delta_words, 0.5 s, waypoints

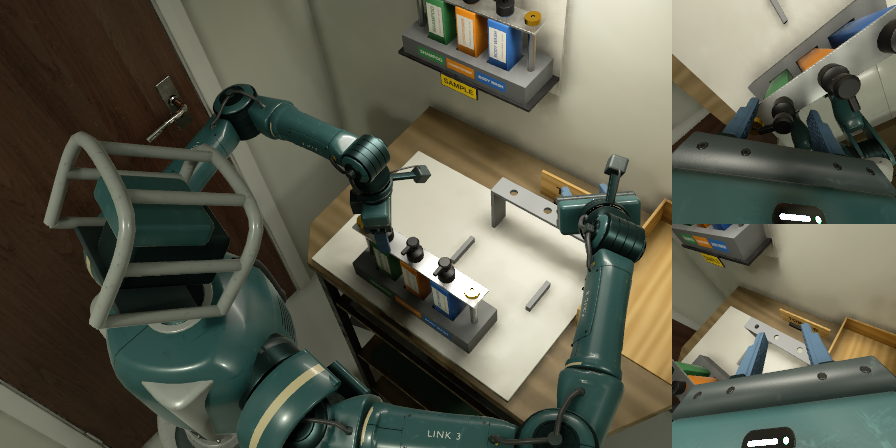R 224 914 665, 4 57 82, 100 0 -5, 48. L -116 1013 708, 0 100 1, -5 1 -100, 68. Base. Camera 1203, -16 80 58, 98 20 0

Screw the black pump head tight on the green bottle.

R right 0 L right 0 ccw 64 tipright 1 B500500500
